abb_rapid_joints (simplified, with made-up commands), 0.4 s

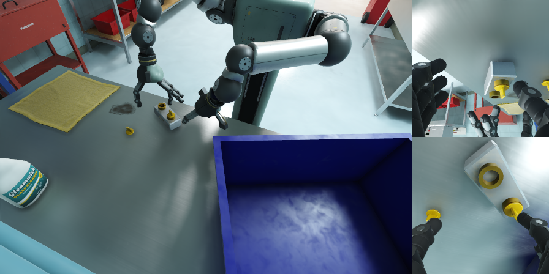R joints -37 137 31 105 -47 24 29, 583 -304 102, 23 15 -96, -48 88 2, 97, tips 0 -60 145, 23 103 129, 0 55 146, -23 102 129. L joints 103 2 -99 59 -66 42 -52, 576 -132 95, -23 -49 -84, 88 -48 4, 85, tips 0 52 145, 23 -50 147, 0 -50 147, -23 -50 147. Torso joints 675. Camera 1079 83 634, -60 -21 -77, -37 93 4
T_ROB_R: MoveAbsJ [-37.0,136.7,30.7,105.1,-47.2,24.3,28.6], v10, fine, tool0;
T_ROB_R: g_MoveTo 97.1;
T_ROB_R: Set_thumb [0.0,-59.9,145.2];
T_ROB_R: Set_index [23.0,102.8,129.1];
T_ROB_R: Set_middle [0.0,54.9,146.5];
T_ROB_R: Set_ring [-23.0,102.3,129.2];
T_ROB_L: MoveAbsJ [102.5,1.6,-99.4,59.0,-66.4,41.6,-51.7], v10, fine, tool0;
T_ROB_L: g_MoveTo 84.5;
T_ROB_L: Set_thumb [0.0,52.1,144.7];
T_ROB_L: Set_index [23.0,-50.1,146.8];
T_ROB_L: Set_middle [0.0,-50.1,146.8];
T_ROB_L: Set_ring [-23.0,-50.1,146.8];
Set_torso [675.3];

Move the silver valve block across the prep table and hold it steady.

T_ROB_R: MoveAbsJ [-44.7,141.3,37.5,93.6,-58.6,27.8,49.0], v150, fine, tool0;
T_ROB_R: g_MoveTo 71.3;
T_ROB_R: Set_thumb [0.0,-49.4,145.3];
T_ROB_R: Set_index [23.0,102.5,128.7];
T_ROB_R: Set_middle [0.0,37.6,146.6];
T_ROB_R: Set_ring [-23.0,102.7,129.8];
T_ROB_L: MoveAbsJ [102.6,1.5,-99.5,58.8,-66.5,41.7,-51.7], v10, fine, tool0;
T_ROB_L: g_MoveTo 81.5;
T_ROB_L: Set_thumb [0.0,48.1,144.7];
T_ROB_L: Set_index [23.0,-49.1,146.8];
T_ROB_L: Set_middle [0.0,-49.1,146.8];
T_ROB_L: Set_ring [-23.0,-49.1,146.8];
